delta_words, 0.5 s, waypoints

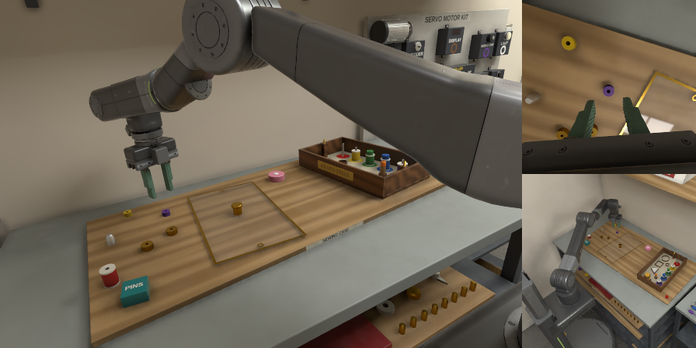R -277 296 678, 0 100 0, 64 0 77, 39. Base. Camera 381, -3 38 93, 100 9 0

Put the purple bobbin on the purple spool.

R down 57 away 1 tipaway 0 close 6 B500500500
